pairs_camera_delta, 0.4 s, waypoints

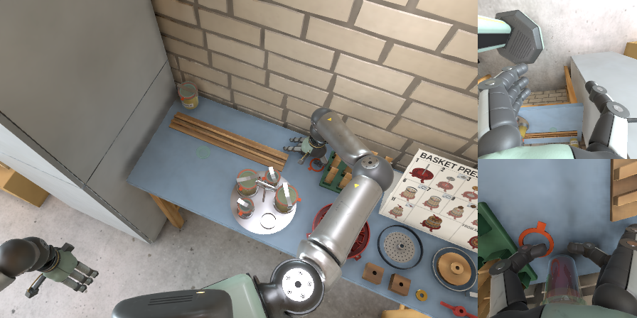R 279 1 1403, 2 42 91, -79 -55 27, 30, tips 0 -25 129, 23 102 130, 0 22 130, -23 103 129. L -466 311 1014, 1 42 91, -82 -52 25, 94, tips 0 57 145, 23 -54 147, 0 -55 147, -23 -54 147. Base. Camera 1291, -1 -41 -91

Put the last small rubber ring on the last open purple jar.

R: position x=+0 y=+4 z=+8 rotation rx=+0.1 ry=+0.0 rz=+0.0 grip=+1 thumb thumb_x=+0 thumb_y=+0 thumb_z=+0 index index_x=+0 index_y=+2 index_z=-1 middle middle_x=+0 middle_y=+1 middle_z=+1 ring ring_x=+0 ring_y=+0 ring_z=+0 | L: position x=+0 y=+0 z=+0 grip=-1 thumb thumb_x=+0 thumb_y=+1 thumb_z=+0 index index_x=+0 index_y=+0 index_z=+0 middle middle_x=+0 middle_y=+0 middle_z=+0 ring ring_x=+0 ring_y=+0 ring_z=+0 | base forward=+0 left=+0 turn_left=+0.0
